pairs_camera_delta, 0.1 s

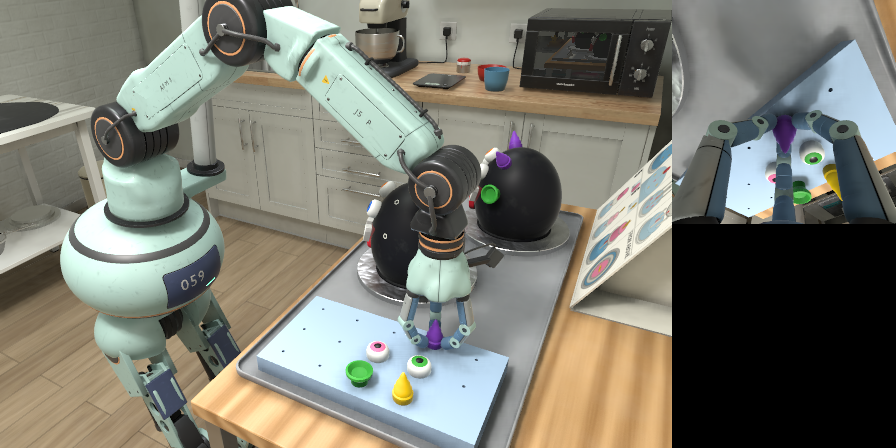R 147 166 761, 4 89 46, -18 46 -87, 21, tips 0 -18 146, 17 9 145, -16 9 146. Base. Camera 561, -4 -88 -47

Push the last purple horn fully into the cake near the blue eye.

position x=-1 y=-16 z=-8 grip=-15 thumb thumb_x=+0 thumb_y=+19 thumb_z=-10 index index_x=-24 index_y=-14 index_z=-16 middle middle_x=+25 middle_y=-14 middle_z=-16 | base forward=+0 left=+0 turn_left=+0.0
